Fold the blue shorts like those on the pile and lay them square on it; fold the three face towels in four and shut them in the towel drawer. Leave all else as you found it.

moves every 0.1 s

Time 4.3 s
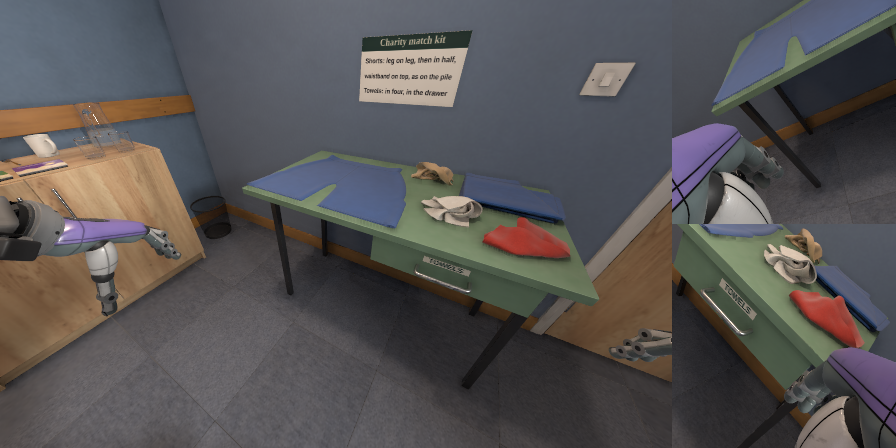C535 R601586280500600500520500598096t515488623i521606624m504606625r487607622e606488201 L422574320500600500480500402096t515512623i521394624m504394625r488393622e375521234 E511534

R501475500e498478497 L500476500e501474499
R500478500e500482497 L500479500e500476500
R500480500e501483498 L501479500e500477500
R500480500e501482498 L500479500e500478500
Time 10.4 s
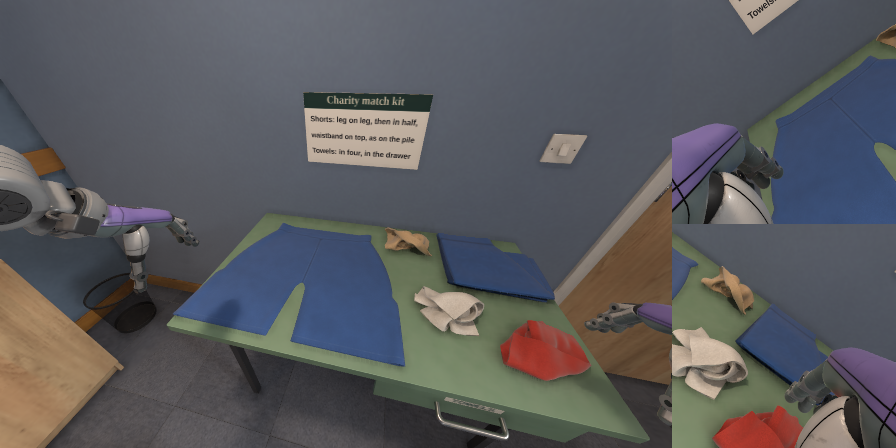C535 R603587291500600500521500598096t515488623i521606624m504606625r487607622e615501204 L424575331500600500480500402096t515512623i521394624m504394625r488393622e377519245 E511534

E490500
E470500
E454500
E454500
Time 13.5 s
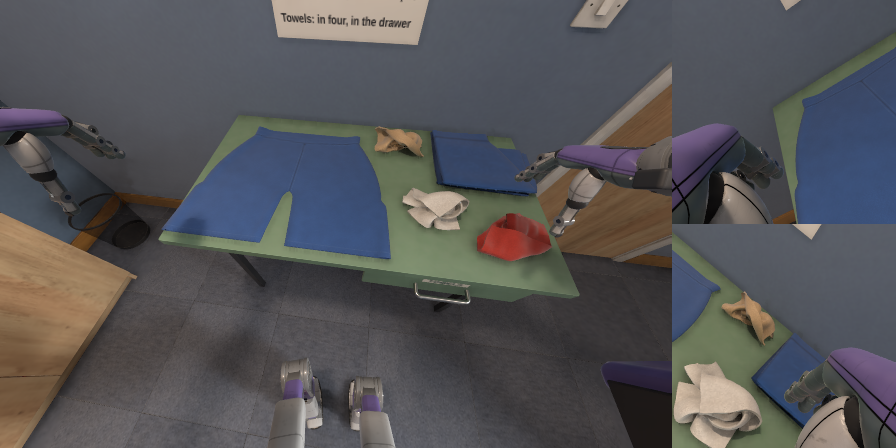C557 R590581313500600500501500600096t515488623i521606624m504606625r487607622e618495231 L406569317500600500499500400096t515512623i521394624m504394625r488393622e377512224 E500557

B534500571
B536500574
B537500575
B537500576
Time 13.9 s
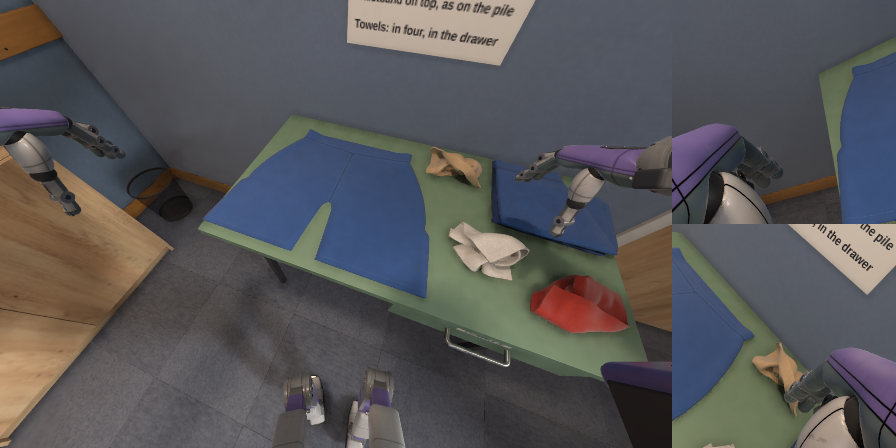C557 R590581313500600500501500600096t515488623i521606624m504606625r487607622e618495230 L406569317500600500499500400096t515512623i521394624m504394625r488393622e376512224 E500557

B537500577
B536500574
B533500569
B530500563
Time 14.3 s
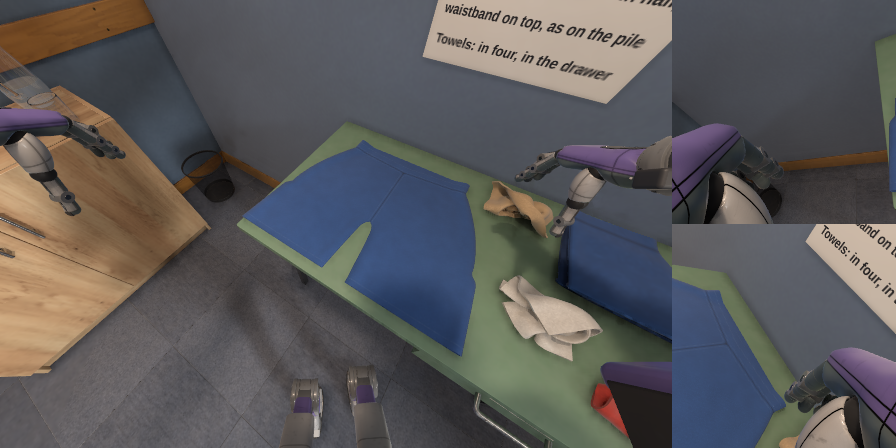C557 R590581313500600500501500600096t515488623i521606624m504606625r487607622e618495230 L406569317500600500499500400096t515512623i521394624m504394625r488393622e376512224 E500557

B526500555
B521500544
B516500533
B511500522
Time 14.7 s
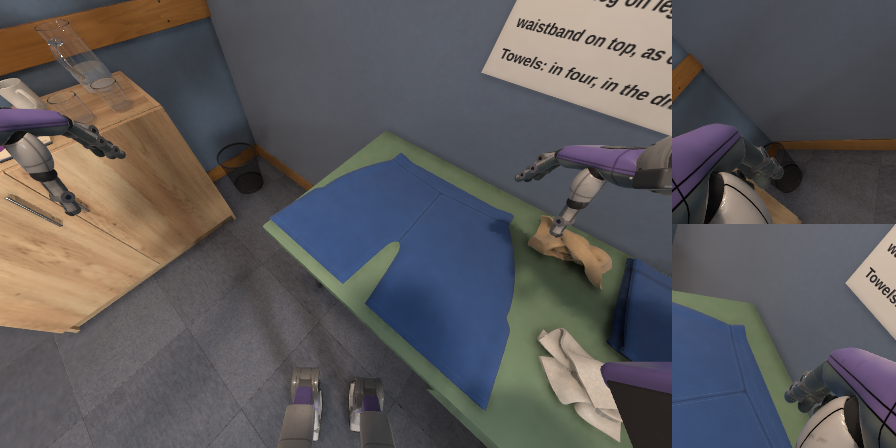C557 R590581313500600500501500600096t515488623i521606624m504606625r487607622e618495230 L406569317500600500499500400096t515512623i521394624m504394625r488393622e377512224 E500557

B505500511
hold
hold
hold
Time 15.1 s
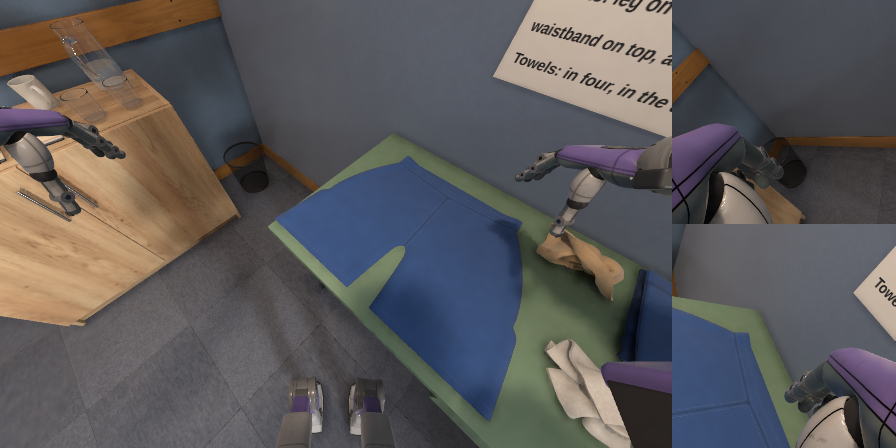C557 R590581313500600500501500600096t515488623i521606624m504606625r487607622e618495231 L406569317500600500499500400096t515512623i521394624m504394625r488393622e377512224 E500557

hold
hold
R500504500 L500504500
R500512499499500500500e503515500 L500512500499500500500e503500502
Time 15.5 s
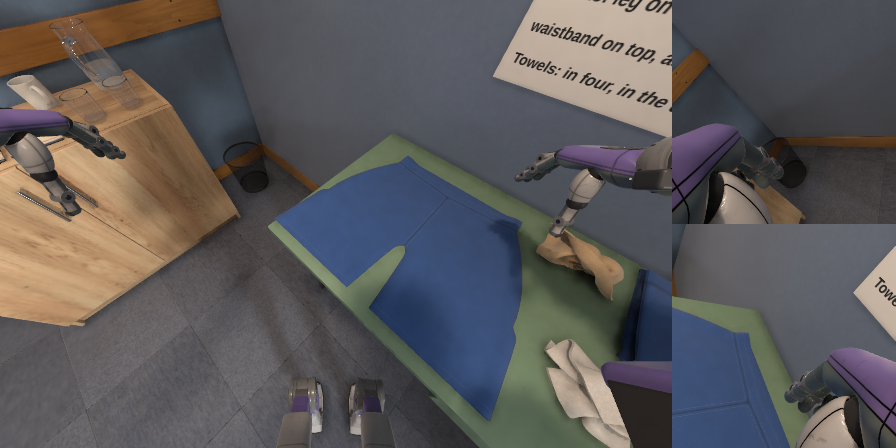C557 R590582313500600500501500600096t515488623i521606624m504606625r487607622e618495231 L406570317500600500499500400096t515512623i521394624m504394625r488393622e377512224 E500557

R500521500e502524500 L500521500e505502503
R500525500e502527500 L500525500e506506502
R500524500e502526500 L500523500e505507501
R500519500e500520499 L500519500e505508501
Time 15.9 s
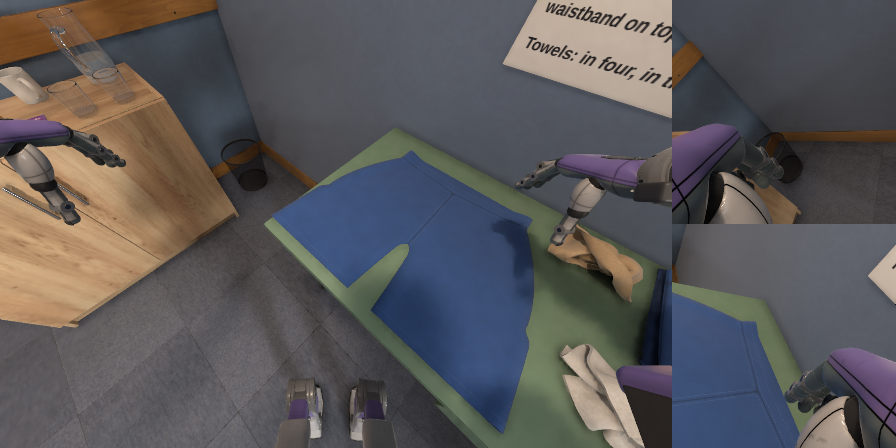C557 R590583310500600499501501600096t515488623i521606624m504606625r487607622e619498228 L406571314500600499499499400096t515512623i521394624m504394625r488393622e379505222 E500557

R500519500e499519499 L500519500e505510500
R500519500e499519499 L500519500e505511500
R500517500e498518499 L500516500e505510499
R500511500501500500500e496512497 L500511500501500500500e506508498
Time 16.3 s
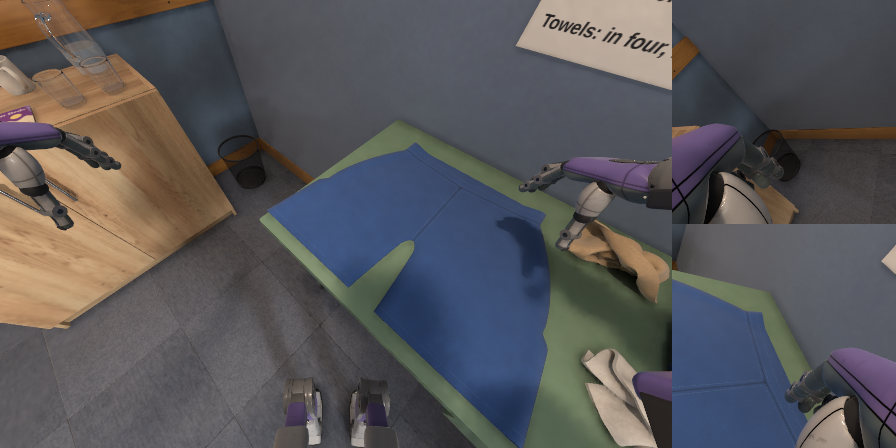C557 R590581307500600499501501600096t515488623i521606624m504606625r487607622e619496225 L406569311500600499499499400096t515512623i521394624m504394625r488393622e381500220 E500557

Re497506497 L500504500e504503498
hold
R500500501
hold
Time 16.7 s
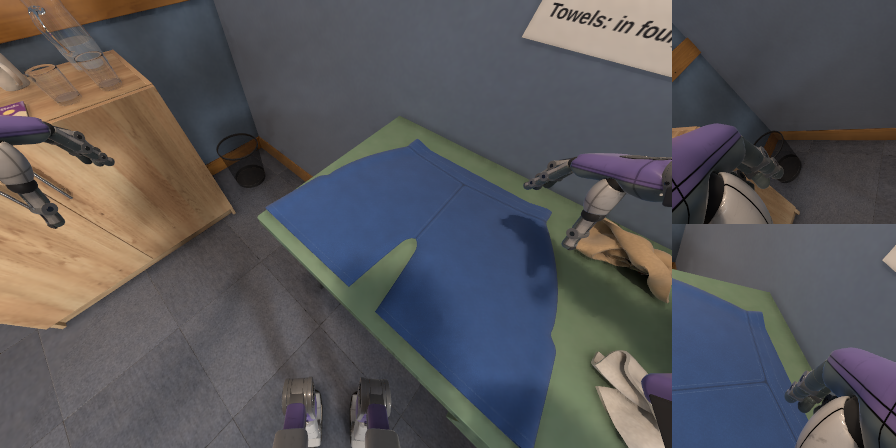C557 R590579307500600500501500600096t515488623i521606624m504606625r487607622e618495223 L406567311500600500499500400096t515512623i521394624m504394625r488393622e382498219 E500557

hold
E497499
E479492
R500500500 L500500500 E450483
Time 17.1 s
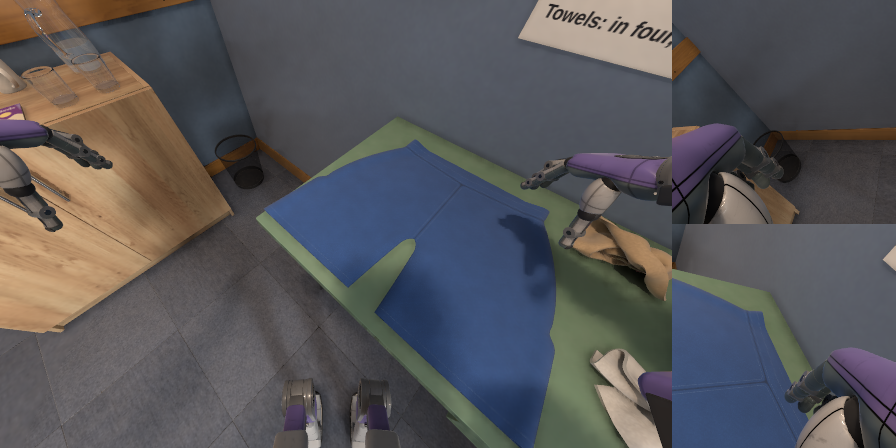C557 R588580309500600500499500600096t515488623i521606624m504606625r487607622e618495226 L405568309500600500501500400096t515512623i521394624m504394625r488393622e382498216 E499557

E422474
E410470
E420473
E449483
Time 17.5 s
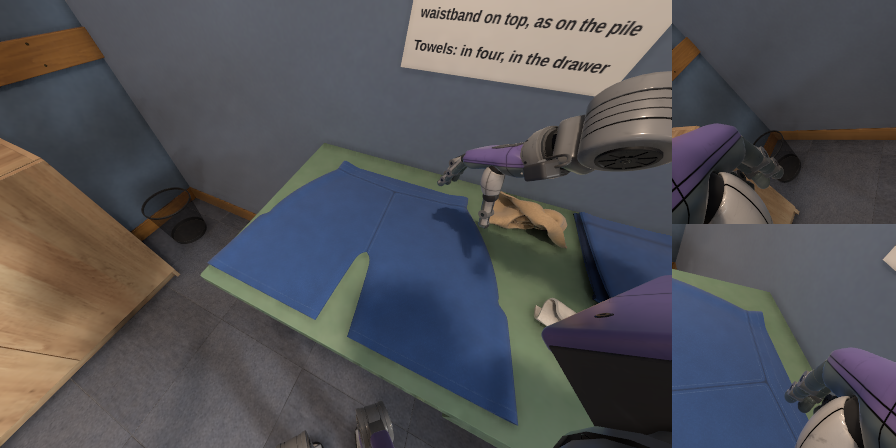C550 R559581333500600500465500594096t515488623i521606624m504606625r487607622e615497265 L386569271500600500535500406096t515512623i521394624m504394625r488393622e396500176 E479550

hold
hold
hold
hold
hold
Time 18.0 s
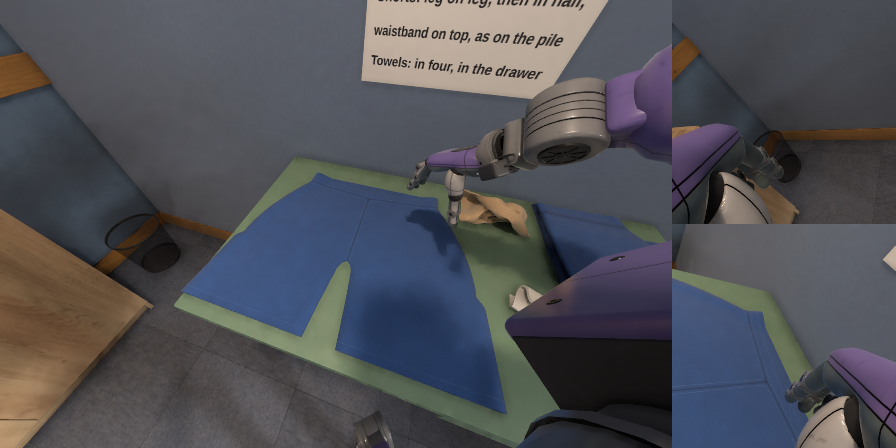C549 R550582337500600500457500590096t515488623i521606624m504606625r487607622e612497274 L383570261500600500543500410096t515512623i521394624m504394625r488393622e401500167 E474549

hold
hold
Re506510498
Re510518497
Re511520497
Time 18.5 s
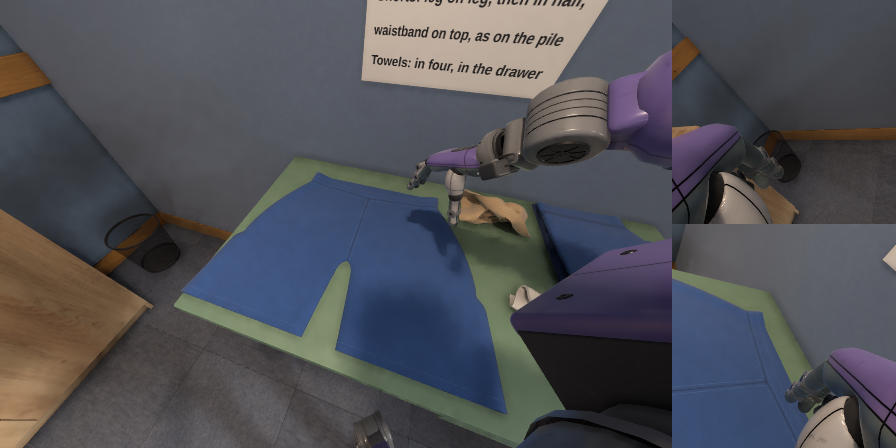C549 R550581337500600500457500590096t515488623i521606624m504606625r487607622e614501273 L383570261500600500543500410096t515512623i521394624m504394625r488393622e401500167 E474549

Re510519498
R498500501t500503501i500497501m500497500r500497500e508520500 L501501501t500497501i500503501m500503500r500503500
R493500507500499500500t500508501i500492501m500491500r500491500e503520509 L504502506500503500500t500492501i500508501m500509500r500509500
R487501515500497500500t500512501i500489501m500488500r500488500e500524519 L509503512500506500500t500488501i500511501m500512500r500512500
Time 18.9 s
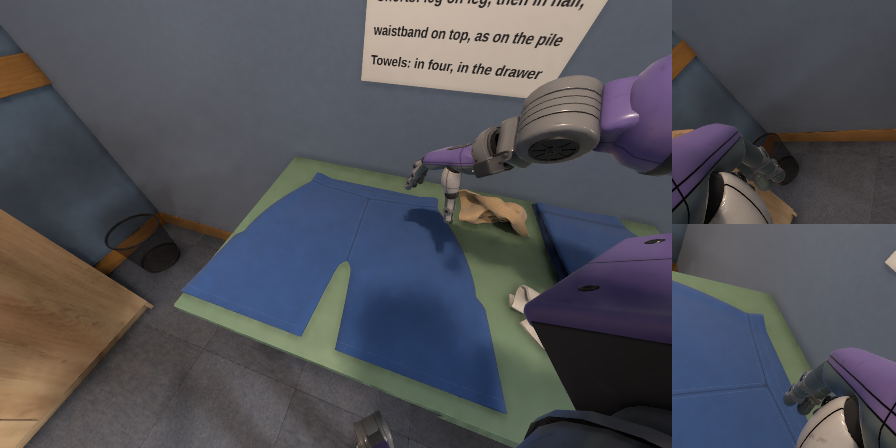C549 R548582339500600500456500590092t515493624i521600626m504601625r488601622e617510275 L384570263500600500540500408092t515507624i521400626m504399625r488399622e400501168 E474549

R479502525500495500500t500512500i500488500m500488500r500488500e498540530 L514505518500508500500t500488500i500512500m500512500r500512500
R474503531500495500500t500511500i500489500m500488500r500488500 L518507523500511500500t500489500i500511500m500512500r500512500
R471504533500495500500t500512500i500489500m500488500r500488500 L520509525500512500500t500488500i500511500m500512500r500512500
R471505532501494500500t500514500i500488500m500488500r500488500 L520511524500511500500t500486500i500512500m500512500r500512500
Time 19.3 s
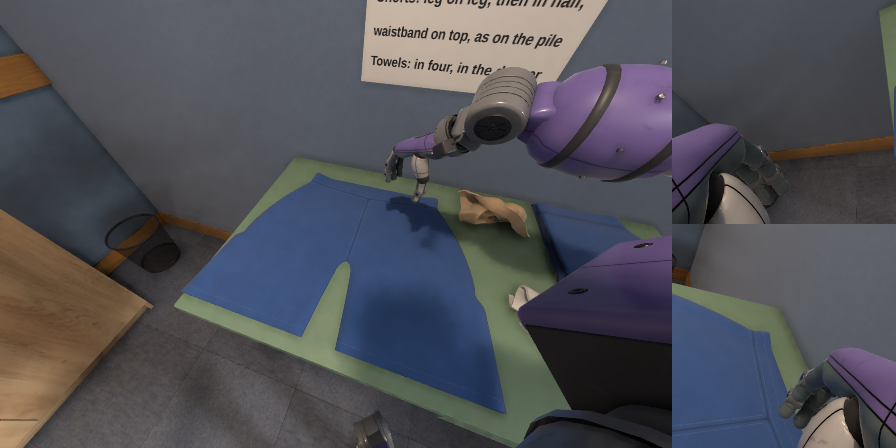C549 R537583352500600499449500586063t515508624i521585626m504586625r488585622e614534289 L392574272500600499525500403063t515492624i521415626m504415625r488414622e393510174 E474549

R473505529501494500500t500513500i500489500m500488500r500488500 L518511522500510500500t500487500i500511500m500512500r500512500
R474506528501495500500t500501500i500499500m500499500r500495500 L517511521501510500500t500497500i500502500m500501500r500505500
R473507528501495500500t501510499i500495499m500497499r500495500 L516513520501510499500t500502500i500501500m500501500e489588524
R472508529501494500500t500501500i500496500m500497500 L518515521500510499500t500498500i500504500m500504500r500503500e496583532
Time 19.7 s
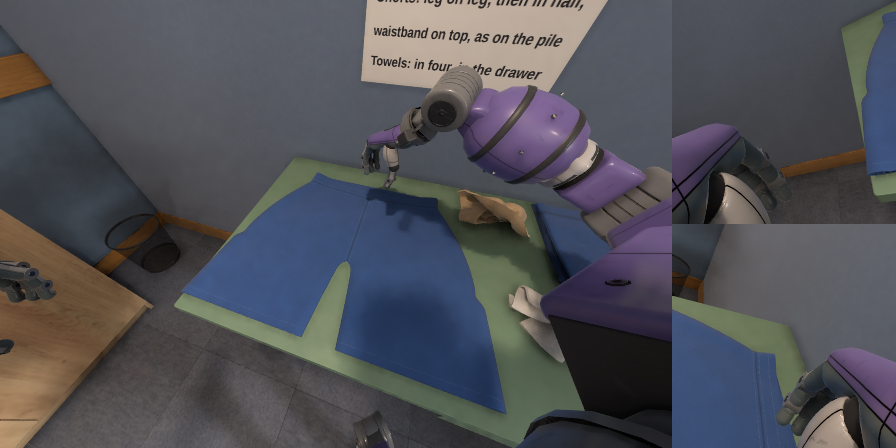C549 R525586365500600500442500581046t515518624i521578625m504579625r488577622e600555302 L400579281501600500510500401051t515486624i521420626m504420625r488422622e386539183 E474549

R471509530501494500500t500503500 L520515524500511500500i500505500m500505500e500558535
R471509531501494500500t500502500i500499500m500499500 L521516524500511501500m500505500
R470510531500494500500t501515497i500493499m500497499 L521518523500510500500t500493499i500505499
R471510530501495500500t500499500i500499500m500499500 L519518522501510500500t499500500i500501500m500501500
